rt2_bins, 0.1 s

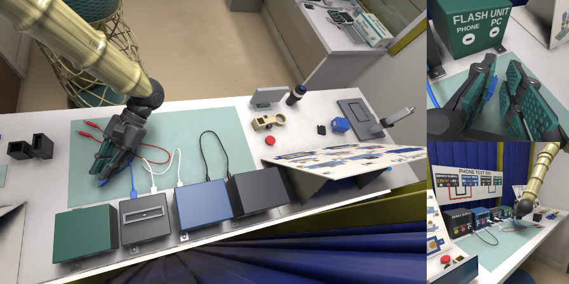R 728 -378 860, 20 -84 -51, -98 -20 -5, 17. Base. Camera 980 -389 1426, -17 45 -88, 73 65 20

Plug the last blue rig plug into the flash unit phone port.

0 125 127 126 125 118 122 218 128 128 128
